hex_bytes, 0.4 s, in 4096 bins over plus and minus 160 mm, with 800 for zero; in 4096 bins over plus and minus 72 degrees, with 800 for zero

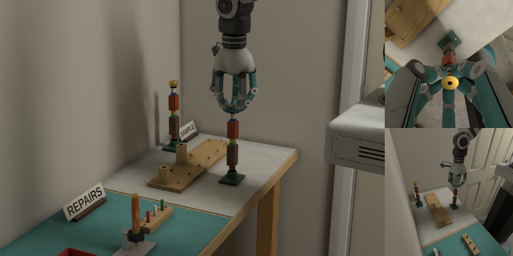R 98 480 1511, 0 100 0, 86 0 -52, 20, tips 0 -17 145, 18 -6 147, 11 16 146, -11 14 146, -15 -5 146. Camera 683, 0 34 94, 100 0 0

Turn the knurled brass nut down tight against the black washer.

7F47FE7FD7FC8026C8DCA8007A381E8837CC83884F8518297A185682D77A7E482E
